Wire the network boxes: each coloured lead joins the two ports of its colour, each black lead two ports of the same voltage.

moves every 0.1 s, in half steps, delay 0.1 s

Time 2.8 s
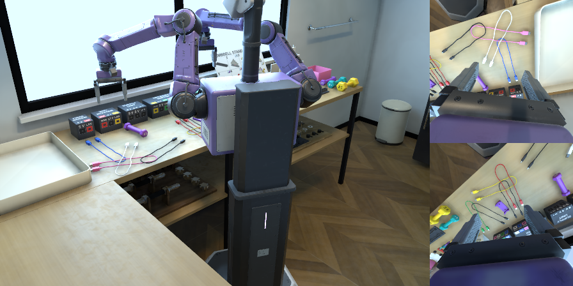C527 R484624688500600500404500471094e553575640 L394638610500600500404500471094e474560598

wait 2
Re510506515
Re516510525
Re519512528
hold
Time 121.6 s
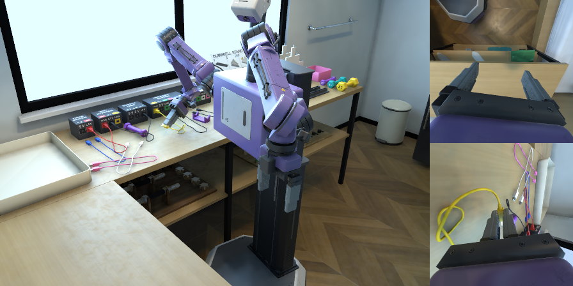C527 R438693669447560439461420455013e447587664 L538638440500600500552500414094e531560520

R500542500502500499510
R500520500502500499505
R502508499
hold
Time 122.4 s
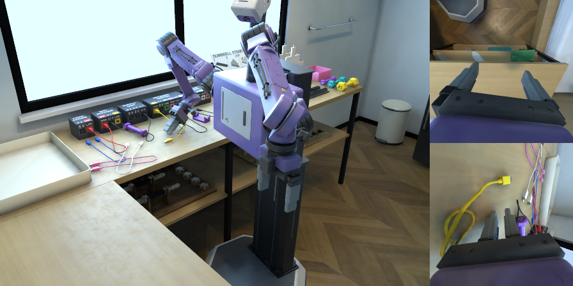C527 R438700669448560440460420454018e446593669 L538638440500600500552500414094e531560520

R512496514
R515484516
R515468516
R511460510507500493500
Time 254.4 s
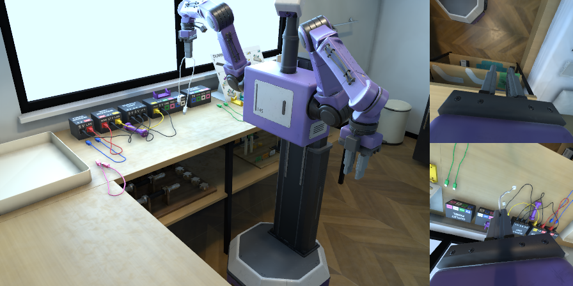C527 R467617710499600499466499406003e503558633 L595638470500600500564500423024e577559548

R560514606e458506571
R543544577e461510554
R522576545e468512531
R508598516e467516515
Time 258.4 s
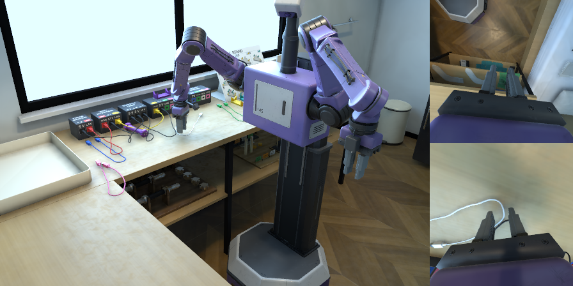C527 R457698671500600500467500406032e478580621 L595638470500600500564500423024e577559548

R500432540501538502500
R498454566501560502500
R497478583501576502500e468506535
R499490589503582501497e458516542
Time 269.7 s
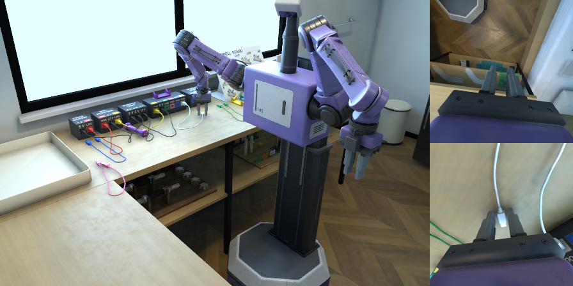C527 R480703734500600505400500496030e464591671 L595638470500600500564500423024e577559548

hold
hold
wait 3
R500484500
R500466500
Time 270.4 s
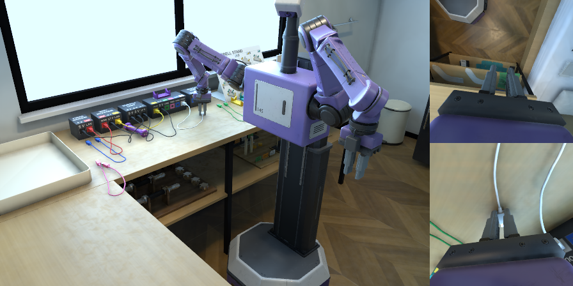C527 R480703734500600505400500496015e464591671 L595638470500600500564500423024e577559548

R500432500
R501406502500496500500
R506390520500488500500
R513396542499476498500e515476490
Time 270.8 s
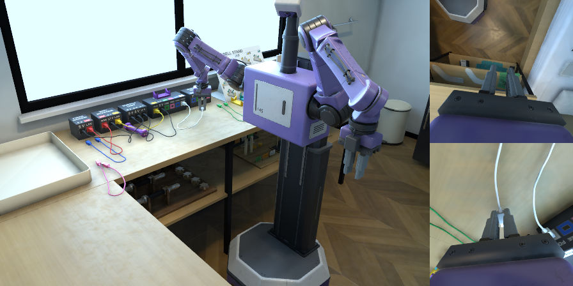C527 R480693734499600506400500496015e466587666 L595638470500600500564500423024e577559548

R522424574499458498500e514494536
R530456600499442498500e517510573
R535484616500430500500e523522600
R536500620500430500500
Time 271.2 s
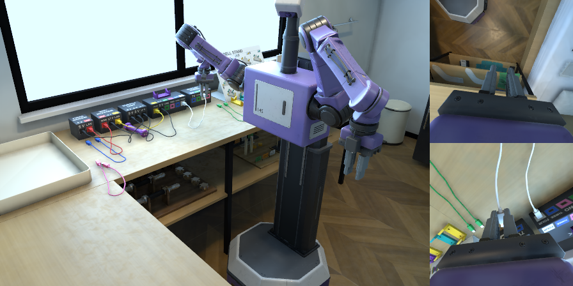C527 R482678744499600505403500474015e468584669 L595638470500600500564500423024e577559548

R531524606500438500500
R524548585502450499500
R512572554503468501500
R499580532
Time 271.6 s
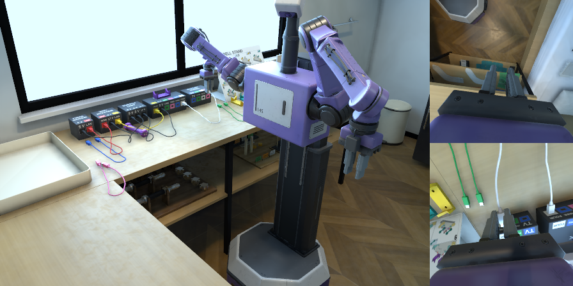C527 R488681763497600503420499440015e473591687 L595638470500600500564500423024e577559548

R488564522
R483540521
R487516516
hold
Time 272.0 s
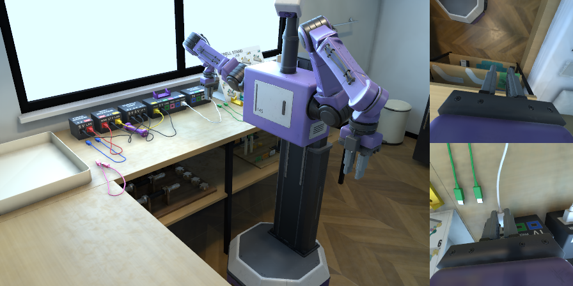C527 R487692769497600504424500434015e474598694 L595638470500600500564500423024e577559548

R498500501
hold
hold
R497500502499500498500
R493500507
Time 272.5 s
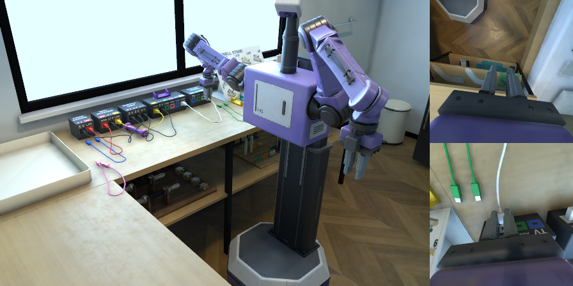C527 R486693770497600504424500435015e474599695 L595638470500600500564500423024e577559548

R489502512
R485502514
R483502518501500502500
R483500521
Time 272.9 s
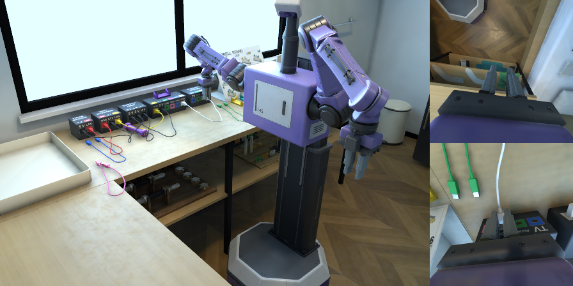C527 R484693772498600503424500435015e474600696 L595638470500600500564500423024e577559548

R479500523502500503500
R480500525505500504500
R481500522
R485500517505500504500
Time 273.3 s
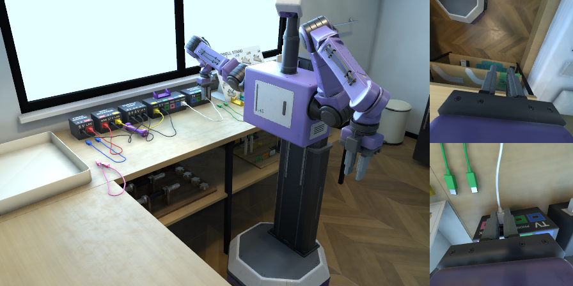C527 R482693773497600503425500434015e475602698 L595639469500600501564500423024e577559548

R489500512504500502500
R493500507
R497500502503500501500
R502500499500500500500
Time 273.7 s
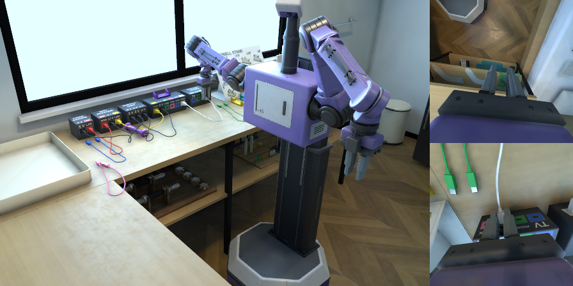C527 R482693773497600503425500434015e475602697 L595638470500600500564500423024e577559548

hold
R501500497
hold
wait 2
R501500497500500500510
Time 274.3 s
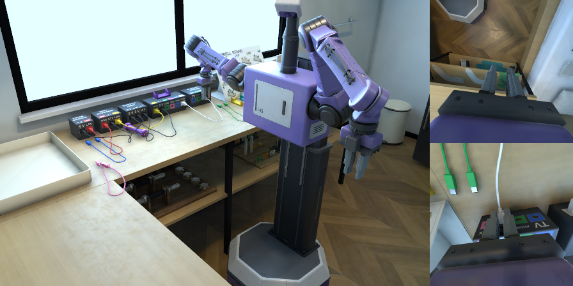C527 R482693773497600503425500434015e475601697 L595638470500600500564500423024e577559548

hold
hold
hold
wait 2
R502496499
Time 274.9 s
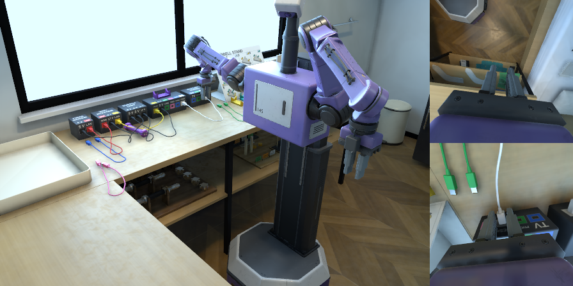C527 R482693773497600503425500434025e474601697 L595638470500600500564500423024e577559548

R503488498
R507476493
R519456485500502500500
R533444478500504500505
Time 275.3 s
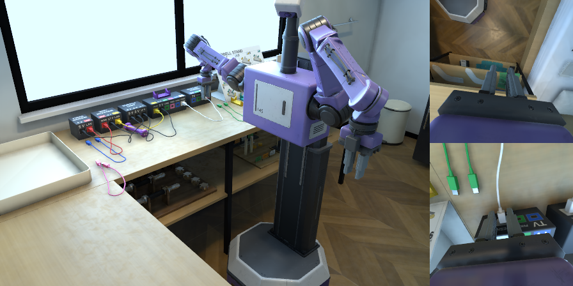C527 R483691772497600503425500434025e474600696 L595638470500600500564500423024e577559548

R557452474500508500500e497472481
R581472473500512500500e501484490
R593496477500516500500
R588514481501516502500e498516508
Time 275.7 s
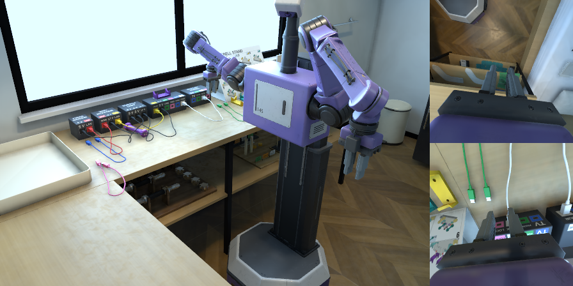C527 R494683768497600504421500439030e474595693 L595638470500600500564500423024e577559548

R562524485e495524511
R535528491500506500500
R511522498
hold
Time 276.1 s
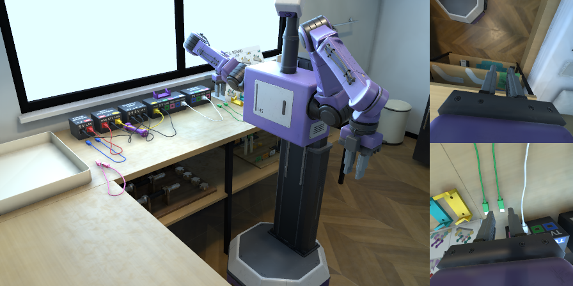C527 R504687766497600504417500443030e474597694 L595638470500600500564500423024e577559548

hold
hold
R500514500
R500532500
R500554500
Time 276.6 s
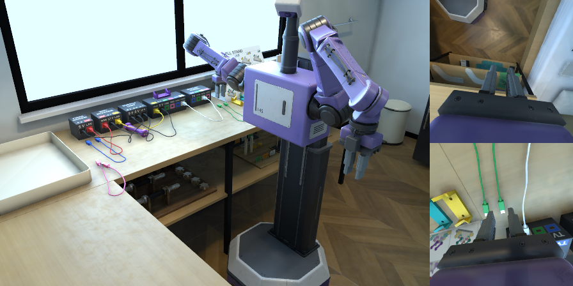C527 R504689766497600504417500444030e474598695 L595638470500600500564500423024e577559548

R500564500
R499562498500502500500
R502550499
R501530497
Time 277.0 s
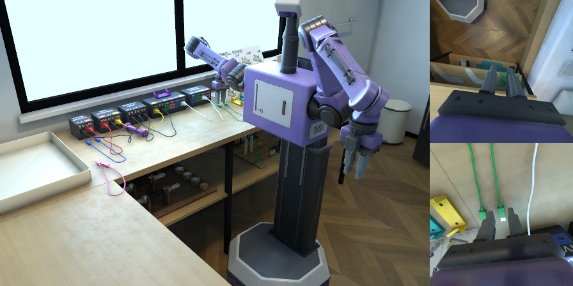C527 R504699766497600504417499444030e475603698 L595638470500600500564500423024e577559548

R502514499
hold
hold
R500500500500500500470
